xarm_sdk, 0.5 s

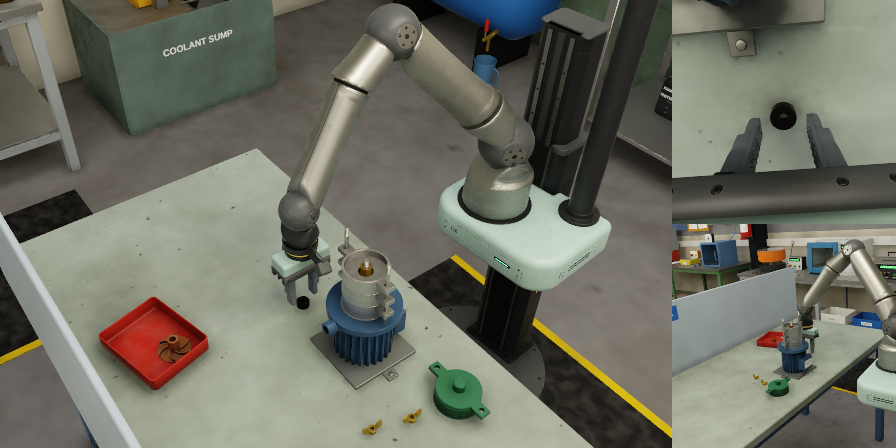R 517 -96 37, 0 0 -100, 100 -6 0, 42. Base. Camera 1121 710 1117, -49 -57 -66, -76 65 1
arm.set_servo_cartesian([517.4, -96.5, 37.3, -179.9, 0.0, 86.6])
arm.set_gripper_position(327)
base.move(0.0, 0.0, 0.0)

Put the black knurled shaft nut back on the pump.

arm.set_servo_cartesian([517.0, -95.3, 14.1, -180.0, 0.0, 86.5])
base.move(0.0, -0.1, 0.0)
